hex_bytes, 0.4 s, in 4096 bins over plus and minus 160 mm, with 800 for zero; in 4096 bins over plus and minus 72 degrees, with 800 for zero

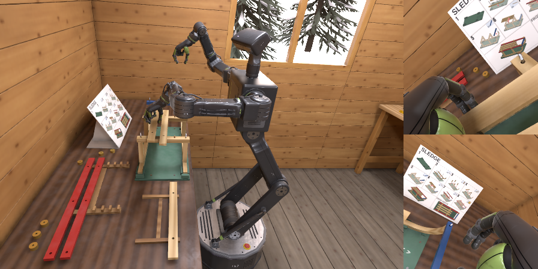R -103 353 1569, 0 100 0, -100 0 8, 34, tips 15 22 125, 24 71 126, 6 72 126, -10 40 66, -22 39 60. L -220 612 1227, -1 100 -2, 99 1 10, 32, tips 15 -24 125, 24 -70 126, 6 -71 125, -10 -43 56, -22 -42 51. Base. Camera 831, 4 48 87, 100 -7 0

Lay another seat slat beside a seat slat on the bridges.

800800800800800800A3B8008008008008008008008008008008008008008008007FF7FB82F8097EF7FFD25800800800800800800800800800800800800800800800800800800
